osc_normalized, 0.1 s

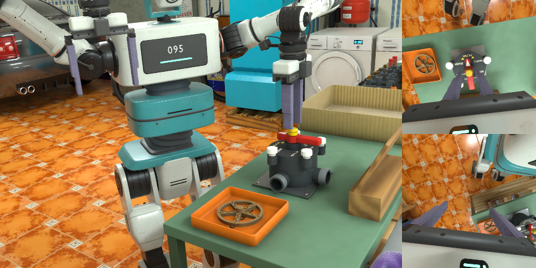R 290 -234 308, 0 0 -100, 0 100 0, 128. L 449 198 169, 0 0 -100, -50 87 0, 40. Camera 1325 -416 528, -87 35 -34, 40 91 -7

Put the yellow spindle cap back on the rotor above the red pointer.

[0.000, 0.000, 0.000, 0.000, 0.000, 0.000, -1.00, -0.085, -0.004, 0.108, 0.000, 0.000, 0.000, -0.25]
